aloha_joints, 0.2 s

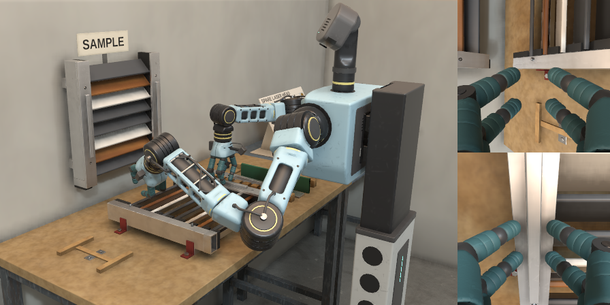R joints 74 12 -80 87 74 -96 -17, 451 18 99, 1 0 -100, -1 100 0, 24, tips 19 -20 130, 19 20 131, -19 20 131, -19 -20 131. L joints -17 48 38 120 82 -76 -5, 458 386 190, 64 -40 -65, -71 -1 -70, 26, tips 19 21 131, 19 -21 131, -19 -21 131, -19 21 131. Torso joints 700. Base. Camera -486 1372 694, 53 -79 -29, -83 -56 1
[-0.300, 0.837, 0.661, 2.088, 1.437, -1.323, -0.089, 0.23, 0.019, 0.021, 0.131, 0.019, -0.021, 0.131, -0.019, -0.021, 0.131, -0.019, 0.021, 0.131, 1.294, 0.210, -1.396, 1.526, 1.287, -1.667, -0.298, 0.21, 0.019, -0.020, 0.130, 0.019, 0.020, 0.131, -0.019, 0.020, 0.131, -0.019, -0.020, 0.131, 0.700, 0.000, 0.000, 0.000]

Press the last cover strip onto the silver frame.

[-0.300, 0.837, 0.660, 2.089, 1.436, -1.323, -0.089, 0.23, 0.019, 0.021, 0.132, 0.019, -0.021, 0.131, -0.019, -0.021, 0.131, -0.019, 0.021, 0.131, 1.296, 0.208, -1.394, 1.524, 1.290, -1.670, -0.299, 0.24, 0.019, -0.022, 0.130, 0.019, 0.021, 0.130, -0.019, 0.022, 0.131, -0.019, -0.022, 0.131, 0.699, 0.000, 0.000, 0.000]
